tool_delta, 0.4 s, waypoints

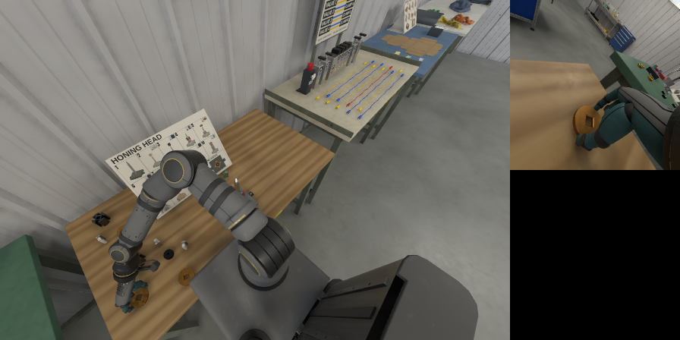R -386 750 43, 5 100 -2, -36 0 -93, 33, tips 13 8 104, 13 71 105, 5 37 56. Base. Camera 762, 0 79 61, 100 0 0

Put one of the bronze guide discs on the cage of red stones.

R498500502501543500485t501515499i501485499m500501497 B500500500
